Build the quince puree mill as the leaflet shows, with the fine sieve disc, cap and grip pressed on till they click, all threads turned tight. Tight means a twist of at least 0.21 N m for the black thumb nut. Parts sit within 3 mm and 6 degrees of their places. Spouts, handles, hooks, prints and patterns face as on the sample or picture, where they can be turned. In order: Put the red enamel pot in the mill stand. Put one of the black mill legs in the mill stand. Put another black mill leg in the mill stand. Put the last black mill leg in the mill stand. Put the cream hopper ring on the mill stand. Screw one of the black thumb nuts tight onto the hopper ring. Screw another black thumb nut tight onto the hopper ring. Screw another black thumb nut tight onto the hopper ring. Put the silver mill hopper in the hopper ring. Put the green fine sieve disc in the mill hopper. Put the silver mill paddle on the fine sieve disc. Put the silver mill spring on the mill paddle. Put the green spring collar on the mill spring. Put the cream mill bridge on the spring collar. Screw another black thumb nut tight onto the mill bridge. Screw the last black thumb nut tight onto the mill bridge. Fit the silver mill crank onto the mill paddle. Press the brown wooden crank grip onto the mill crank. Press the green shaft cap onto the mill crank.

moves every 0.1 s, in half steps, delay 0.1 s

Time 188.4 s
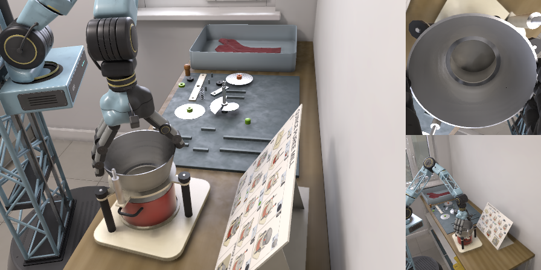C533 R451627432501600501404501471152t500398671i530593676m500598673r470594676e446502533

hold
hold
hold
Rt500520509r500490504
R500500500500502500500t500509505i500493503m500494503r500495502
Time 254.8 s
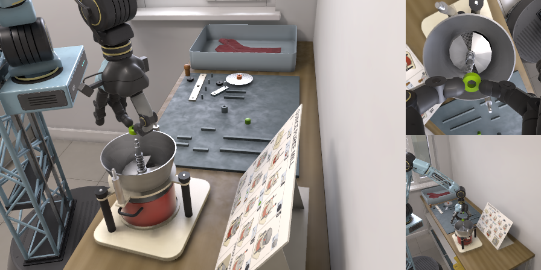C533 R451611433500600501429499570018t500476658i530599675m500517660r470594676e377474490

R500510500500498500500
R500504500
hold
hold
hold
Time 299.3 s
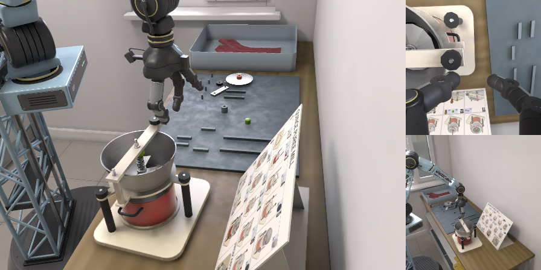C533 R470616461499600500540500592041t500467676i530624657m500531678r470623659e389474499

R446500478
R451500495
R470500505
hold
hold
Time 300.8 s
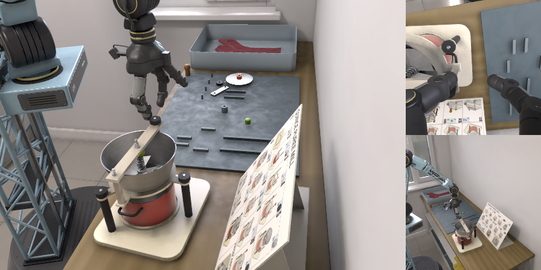C533 R458616469500600499540501592042t500465676i530624657m500531678r470623659e381470508

R498500443t500499500
R521502445
R530500461
R523500480t500498501
hold
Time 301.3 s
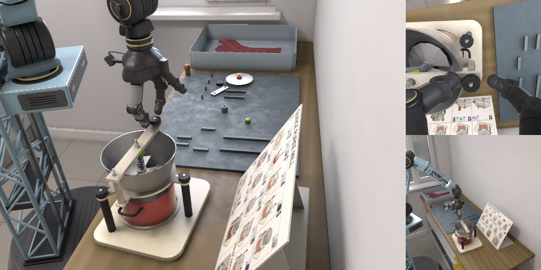C533 R459616458500600500540500592040t500467675i530624657m500531678r470623659e383472502

hold
hold
R498500501500490500500t500502500m500499500r500502498
R498502501500482500500t500505500m500496500
R498504501500486500500t500505500
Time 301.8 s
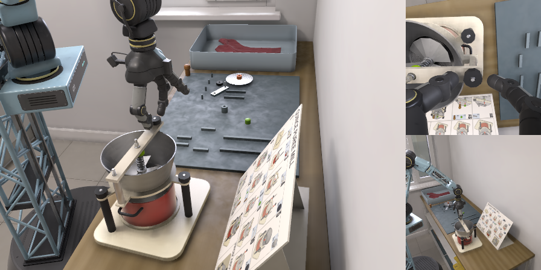C533 R460616457500600500537501593042t500466676i530624657m500531678r470623659e384472501

R501506502t500505500m500496500r500502498
Rt500505500m500496500
R500502500t500505500m500496500
Rt500505500m500496500
Rt500500499m500496500
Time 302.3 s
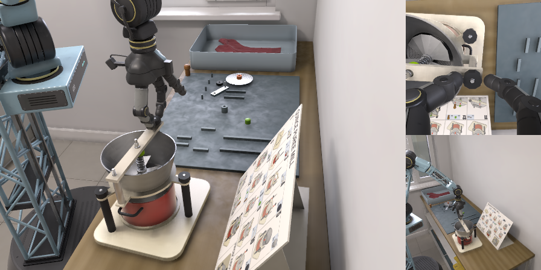C533 R460617457500600500532501595029t500473676i530624657m500525678r470622660e384472500

Rt500499500m500496501
Rm500496501
Rt500506498i500499501m500493497
Rt500520493i500494505m500474488r500499500
Rt500532486i500493506m500458476r500496503
Rt500534484i500492506m500454472r500493506
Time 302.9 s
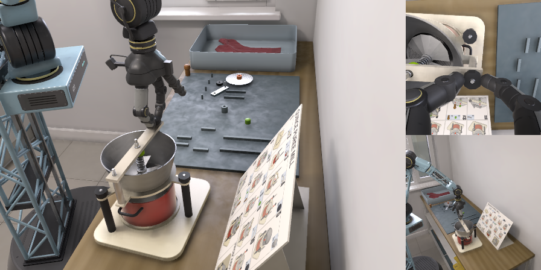C533 R460617457500600500532500595022t500475675i530622659m500520677r470620661e384472500

R500498500500502500500t500534484i500492506m500453472r500494505
R500498500500514500500i500492506r500495503
R501498502500528500500i500492505r500495503
R501498502500550500500i500492505r500497502
R501498502500566500500i500492505
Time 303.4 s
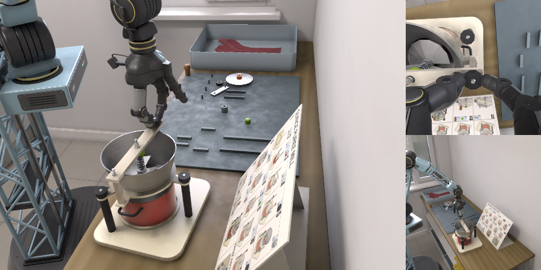C533 R460617457500600500545500590020t500476675i530610668m500520677r470605672e384473500

R501498502500570500500i500492505
R500498500500566500500i500492505
R500498500500560500500i500492504r500503498
R500498500500554500500
R500498500500548500500
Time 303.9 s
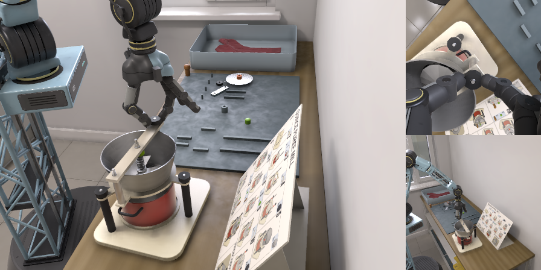C533 R460617457500600500587500550020t500477675i530598675m500520677r470605672e386472503

R500498500498544501500i500497501m500453471
R500498500498540501500
R500498500500538500500
R500498500500538500500
R500498500500536500500e499500498
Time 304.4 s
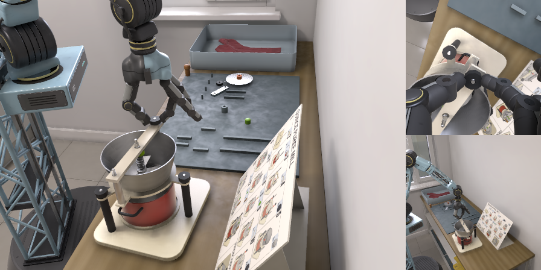C533 R460617457500600500599500514020t500477675i530594676m500520677r470606672e387472505

R500498500500534500500
R500498500500532500500
R500498500500530500500
R500498500500528500500
R500498500500522500500
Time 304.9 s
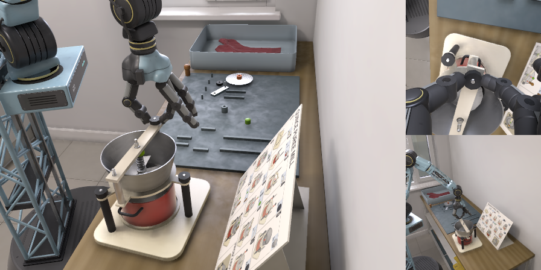C533 R460617457500600500599500486020t500477675i530594676m500520677r470606672e388472505

R500498500498514501500
R500498500498510501500
R500498500500510500500
R500498500500512500500
R500498500500512500500
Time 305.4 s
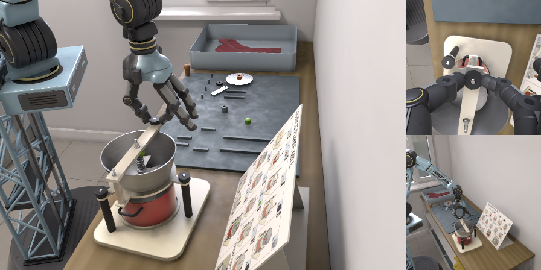C533 R460617457500600500597500476020t500477675i530594676m500520677r470606672e388472506

R500498500500512500500
R499498498500512500500
R500498500500512500500
R500498500500512500500
R500498500500512500500
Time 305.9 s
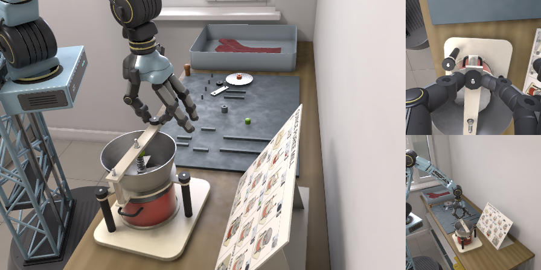C533 R460617457500600500595500468020t500477675i530594676m500520677r470606672e388472506

R500498500500512500500
R499498498500510500500
R500500500500500500500
hold
hold
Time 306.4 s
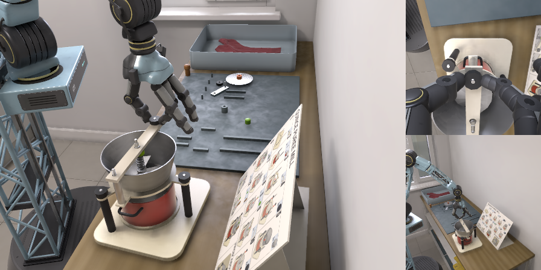C533 R460617457500600500594500465020t500477675i530594676m500520677r470606672e388472506

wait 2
Rt500531485m500455473
R500498500t500515494m500476490r500501499
R500498500498504501500t500499500m500499500r500501500
Rm500501500
R500498500r500502499
R499496498t500500499
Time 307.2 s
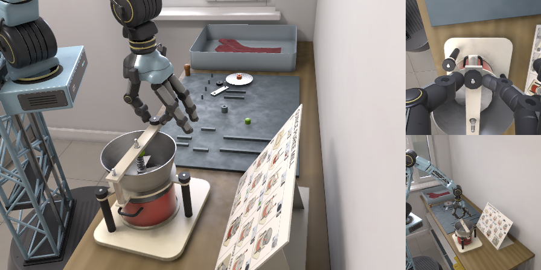C533 R460617457500600499593500464025t500474676i530594676m500523678r470605672e388472506

R500494500500500500500t500499500m500500499r500499501
Rt500495500i500504498m500505500r500502499
Rt500494500i500515492m500506500r500510493
Ri500520489m500506500r500512491
Rt500498500i500520488m500503500r500509494
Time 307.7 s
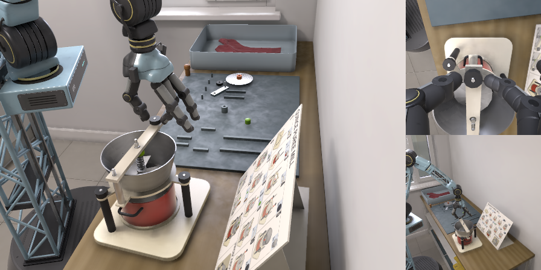C533 R460616457500600499593500464034t500470675i530602672m500527678r470610669e388472507

Ri500516488r500505496
Ri500511491r500505496
R500498500i500507494r500508493
R500490500i500504497r500508493
R501478502t500497500m500502500
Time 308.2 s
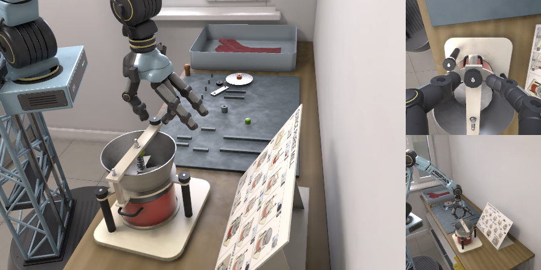C533 R460616457500600499593500464037t500469675i530623658m500529678r470620661e388472507

R503466513500502500500i500501499
R508464530500508500500
R517480557500516500500
R523502578501522502500
R529520594501526502500
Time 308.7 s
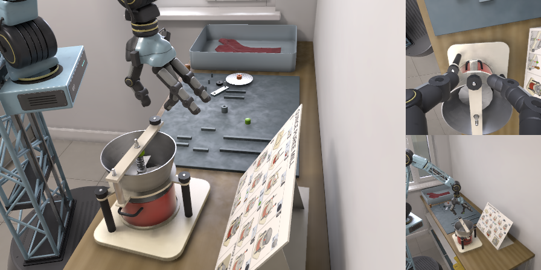C533 R462610465500600499590500456042t500466675i530624657m500531678r470624657e384470512

R533528602502528499500
R532532607502528499500
R532534607500528500500
R534536606500528500500
R534534606502528499500
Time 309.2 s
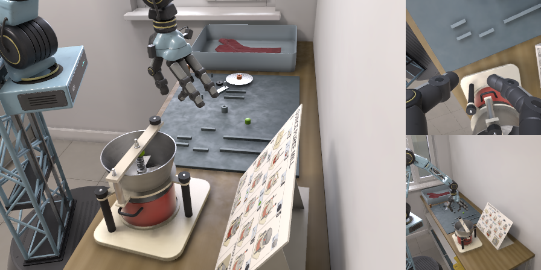C533 R471618492499600499576500435042t500466675i530625657m500531678r470624657e389470518

R531532606502530499500
R531532606502530499500
R532534604502528499500
R532534604502528499500e544514520
R531534606502528499500
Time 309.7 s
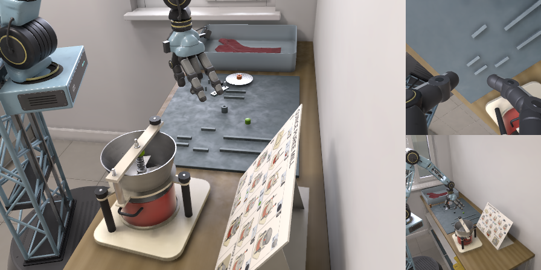C533 R479626519500600499557500418042t500466675i530625657m500531678r470624657e399473524

R531532606502530499500
R532532607503530500500
R534534606502528499500
R532534604500528500500
R532534604500528500500
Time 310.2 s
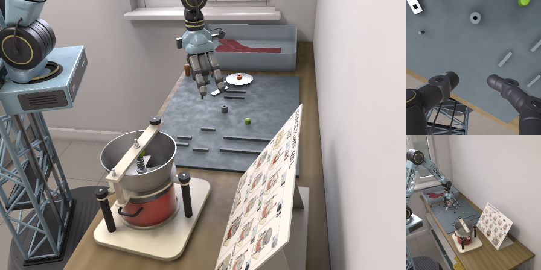C533 R487635546500600500533500406042t500466675i530625657m500531678r470624657e412478533

R532534604502528499500
R531534603502528499500
R531532606502530499500
R531532606502530499500e540536561
R532534604502528499500e538538562
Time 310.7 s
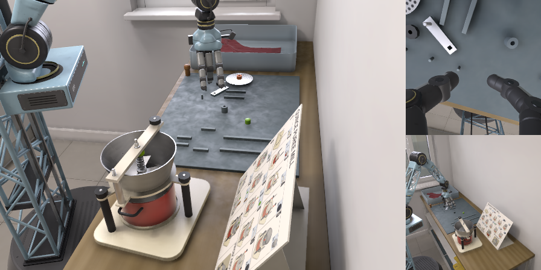C533 R496644574499600500507500400042t500466675i530625657m500531678r470624657e424486549

R531534603500528500500e536540566
R531534603500528500500e532542570
R530534601500526497500e526544567
R525534581500522497500e523540557
R520536560502516499500e521536545
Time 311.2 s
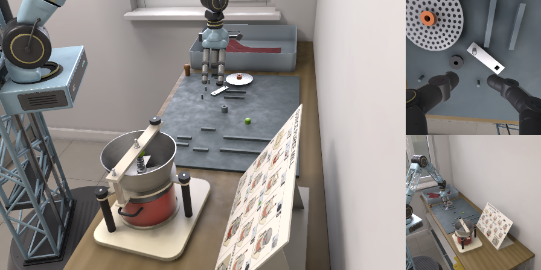C533 R504653600500600500482500402042t500466675i530625657m500531678r470624657e433497567

R512532532502508499500e518526527
R505528512502504499500
R500514500
hold
hold
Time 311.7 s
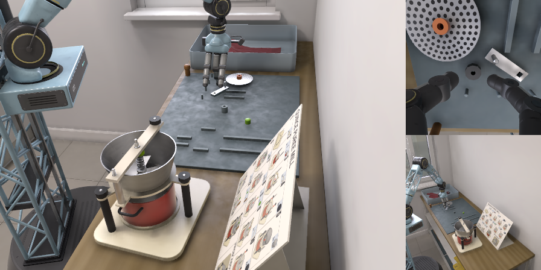C533 R506659606500600500476500403042t500466675i530625657m500531678r470624657e437503574

hold
R499500498
hold
hold
hold
R499500498
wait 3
R500506500
R497514500
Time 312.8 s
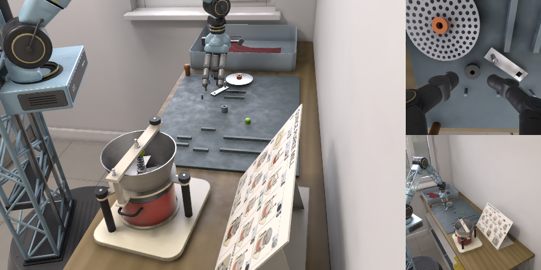C533 R506659606500600500476500403042t500466675i530625657m500531678r470624657e437503573

R497526500
R497534500499498498500t500501500m500499500
R500532500t500504500m500496500
R500522500500500500500
Rt500504500m500496500
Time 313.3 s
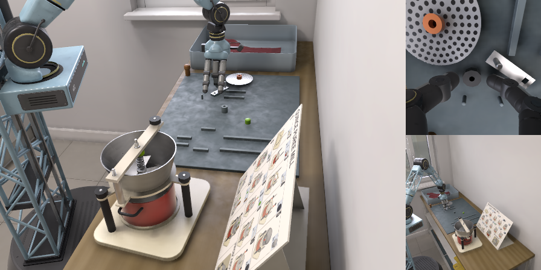C533 R505666606500600500477500403038t500468675i530625657m500529678r470624657e440506576

R500502500t500504500m500496500
Rt500504500m500496500
Rt500504500m500496500
Rt500504500m500496500
Rt500504500m500496500
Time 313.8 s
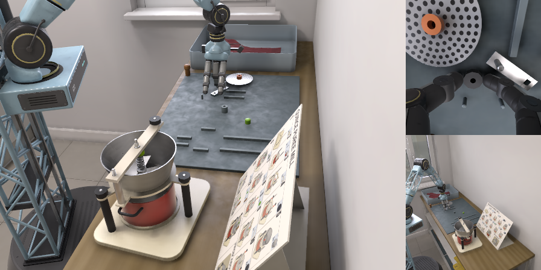C533 R505667606500600500477500403028t500473675i530625657m500524678r470624657e440507576

Rt500501500m500498499
Rt500504499i500495504m500491497r500496504
Rt500509497i500493506m500485494r500493506
Rt500510496i500493506m500483494r500493506
R499498498t500512496i500492506r500492506
